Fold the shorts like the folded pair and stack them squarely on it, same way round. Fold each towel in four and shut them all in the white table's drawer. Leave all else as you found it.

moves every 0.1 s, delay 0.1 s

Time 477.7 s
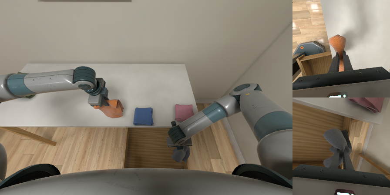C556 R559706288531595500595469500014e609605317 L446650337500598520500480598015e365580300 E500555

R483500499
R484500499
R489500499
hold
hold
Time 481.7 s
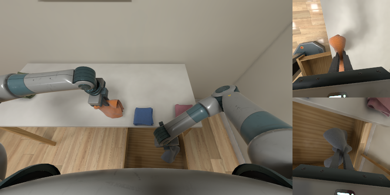C556 R544708288530595500595470500014e595612319 L446650337500598520500480598015e365580300 E500555

hold
hold
hold
hold
hold
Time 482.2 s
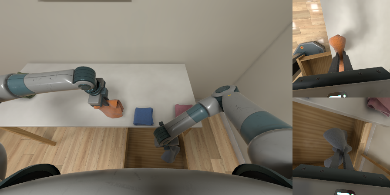C556 R544708288530595500595470500014e595612319 L446650337500598520500480598015e365580300 E500555

hold
hold
hold
hold
hold
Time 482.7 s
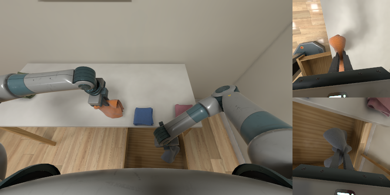C556 R544708288530595500595470500014e595612319 L446650337500598520500480598015e365580300 E500555

hold
hold
hold
hold
hold
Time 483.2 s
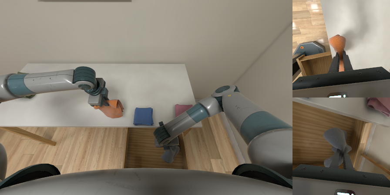C556 R544708288530595500595470500014e595612319 L446650337500598520500480598015e365580300 E500555

hold
hold
hold
R509500499
R518501499
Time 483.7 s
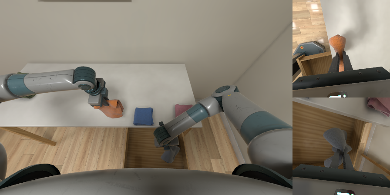C556 R544708288530595500595470500014e595611319 L446650337500598520500480598015e365580300 E500555

R525501499e521492496
R527501499e523491496
R528501498e523490496
R528502498
R528502499
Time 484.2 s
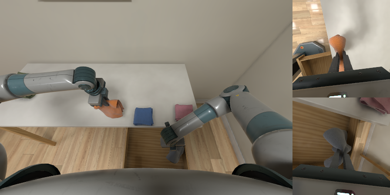C556 R555709288530595500595470500014e604608317 L446650337500598520500480598015e365580300 E500555

R526501499e526495488
R519500499e520498490
hold
hold
hold
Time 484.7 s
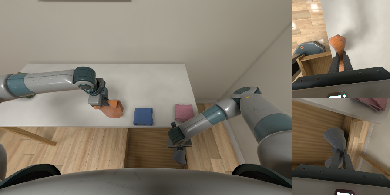C556 R561710288530595500595470500014e612607314 L446650337500598520500480598015e364580300 E500555

hold
hold
hold
hold
hold
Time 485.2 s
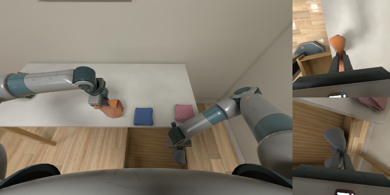C556 R561710288530595500595470500014e612607314 L446650337500598520500480598015e365580300 E500555

hold
hold
hold
hold
R499506500
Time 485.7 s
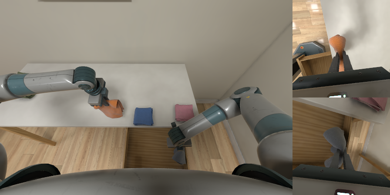C556 R561710288530595500595470500014e612607314 L446650337500598520500480598015e365580300 E500555

R497513500
R494516500
R491515499
R488511499
R485510499
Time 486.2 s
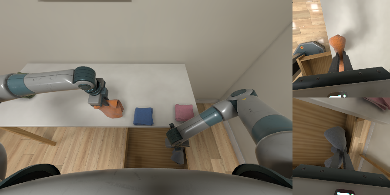C556 R559715288531595500595469500014e608611313 L446650337500598520500480598015e365580300 E500555

R482508499
R481508499
R481507500e480508504
R482508499e480507503
R482508499e481507503
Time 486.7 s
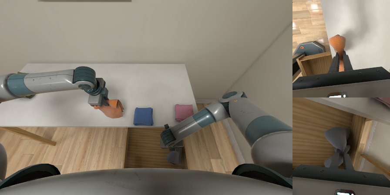C556 R551719288531595500595469500014e601615314 L446650337500598520500480598015e365580300 E500555

R483508498
R483509499
R484509499
R484511500
R485511499
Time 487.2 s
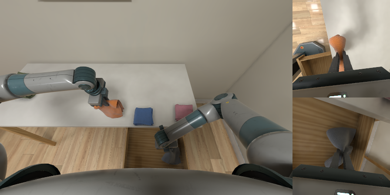C556 R544723288531595500595469500014e594619314 L446650337500598520500480598015e365580300 E500555

R486513499
R487512499
R491509500
hold
hold
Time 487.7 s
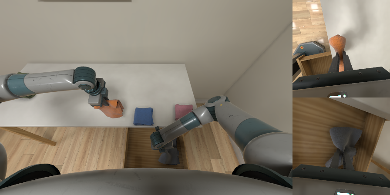C556 R539727288531595500595469500014e589623313 L446650337500598520500480598015e365580300 E500555

R501500499
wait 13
R499501499
R497503499500499501500
R495505499
R495505499501500502500
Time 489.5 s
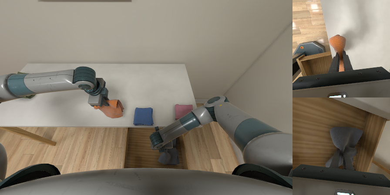C556 R539728288530595500595470500014e588624313 L446650337500598520500480598015e365580300 E500555

R495506499
R496506499500500502500
R496506499500499502500
R496506499
R496506499e496501500
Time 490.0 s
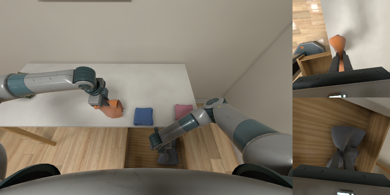C556 R537731288528596500596472500014e588625312 L446650337500598520500480598015e365580300 E500555

R496506499500500502500e496501500
R497506499
R497506499500500502500
R497506499
R498504499
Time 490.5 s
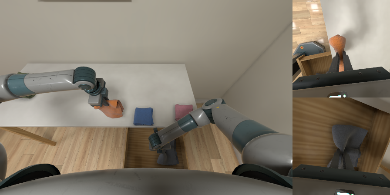C556 R535734288527596500596473500014e586626311 L446650337500598520500480598015e365580300 E500555

hold
hold
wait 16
R494499499500500504540
R487498499500500508540
R481497499500500511540
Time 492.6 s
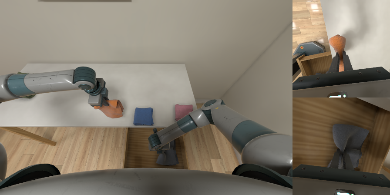C556 R534735288525597500597475500033e587626311 L446650337500598520500480598015e365580300 E500555

R481497500500500511531
R486497500500500508500
hold
R498499499
hold
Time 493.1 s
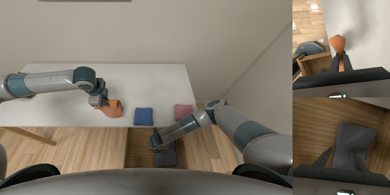C556 R528734288514599500599486500080e589626310 L446650337500598520500480598015e365580300 E500555

hold
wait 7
R498488499e499494506
R496477499e499489510
R495467500e501485513
R498465499e503485512
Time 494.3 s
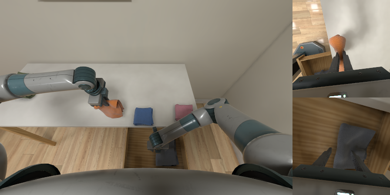C556 R526728288513599500599487500080e589624312 L446650337500598520500480598015e365580300 E500555

R501464499e506484511
R502466499e506484511
R502475499
hold
hold
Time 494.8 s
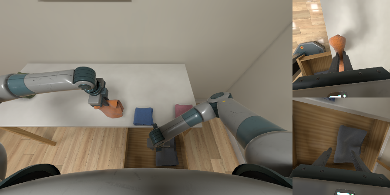C556 R527716288513599500599487500080e591618316 L446650337500598520500480598015e365580300 E500555

hold
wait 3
R504488500 L514499495
R508476500 L527499491
R512466501 L537499488
R515464502500501500500e515479509 L540499486
